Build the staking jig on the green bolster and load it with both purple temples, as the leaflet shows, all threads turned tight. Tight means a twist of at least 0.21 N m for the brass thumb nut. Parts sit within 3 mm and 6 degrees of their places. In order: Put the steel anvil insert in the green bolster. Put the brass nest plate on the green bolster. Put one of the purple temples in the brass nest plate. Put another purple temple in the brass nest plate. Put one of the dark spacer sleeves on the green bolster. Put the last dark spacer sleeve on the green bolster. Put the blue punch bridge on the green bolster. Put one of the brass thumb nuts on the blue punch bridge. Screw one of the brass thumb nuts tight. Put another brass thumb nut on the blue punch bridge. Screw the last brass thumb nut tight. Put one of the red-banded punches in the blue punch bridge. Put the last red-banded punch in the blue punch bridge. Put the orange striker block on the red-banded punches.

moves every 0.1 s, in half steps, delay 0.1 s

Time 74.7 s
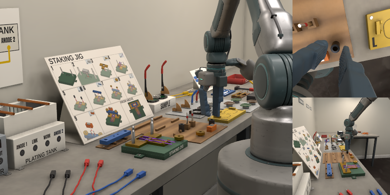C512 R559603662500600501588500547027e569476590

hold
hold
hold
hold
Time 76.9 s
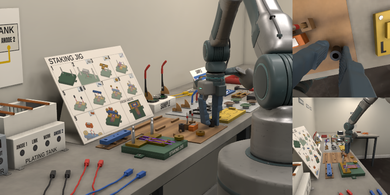C512 R559611662500600500588500547019e568480594

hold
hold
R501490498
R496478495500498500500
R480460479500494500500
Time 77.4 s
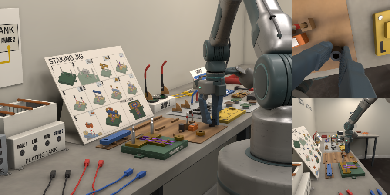C512 R559610662500600500588500547019e568480594

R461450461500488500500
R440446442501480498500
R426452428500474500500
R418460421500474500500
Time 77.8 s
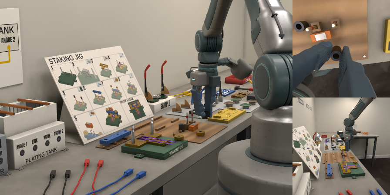C512 R550601653500600501583499556019e565472586

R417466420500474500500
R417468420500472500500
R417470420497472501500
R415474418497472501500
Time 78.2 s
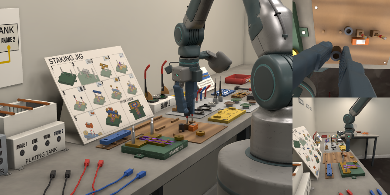C512 R532594637501600502570498572019e558464573

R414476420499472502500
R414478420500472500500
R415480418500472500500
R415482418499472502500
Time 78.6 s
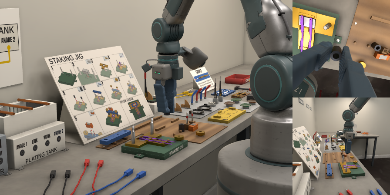C512 R514590620501600502554497584019e551459562

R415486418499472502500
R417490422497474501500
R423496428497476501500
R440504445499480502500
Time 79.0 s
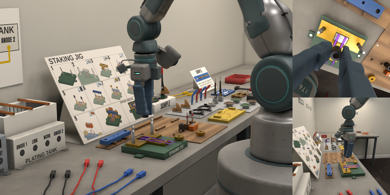C512 R497587604501600502537497593019e545458554

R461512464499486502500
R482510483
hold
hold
